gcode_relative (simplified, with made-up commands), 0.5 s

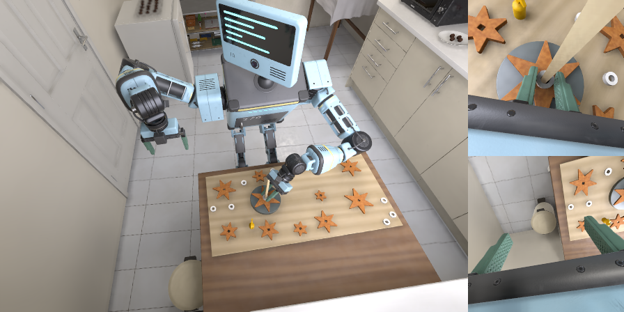R 392 -407 1152, 0 0 -100, 0 100 0, 110. L 481 -54 815, 28 -63 -72, -91 -41 1, 26. Base. Camera 899 -219 1769, -57 4 -82, 14 99 -5

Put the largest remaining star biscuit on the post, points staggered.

T2 G91 G1 X-2.6 Y4.8 Z1.8 A0.0 B0.0 C0.0 S39.3
